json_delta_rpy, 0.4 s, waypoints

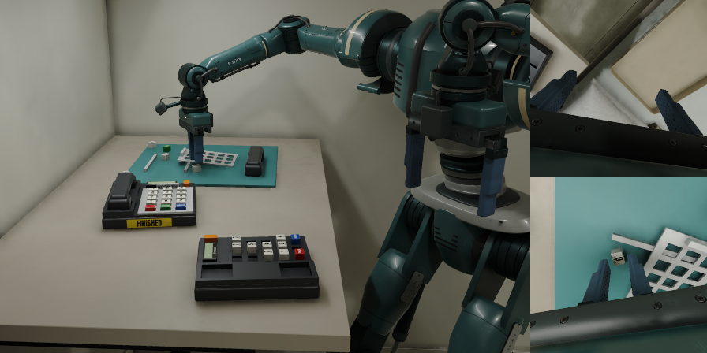R 331 -570 48, -1 1 -100, -8 -100 -1, 26. L 397 309 238, 0 0 -100, 0 100 0, 110. Base. Camera 980 802 497, -50 -80 -32, -85 53 1

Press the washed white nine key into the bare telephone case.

{"right": {"position": {"x": -0.3, "y": 1.4, "z": -20.9}, "rotation": {"roll": 0.0, "pitch": 0.1, "yaw": 0.9}}, "left": {"position": {"x": 0.0, "y": -0.1, "z": 0.0}}}
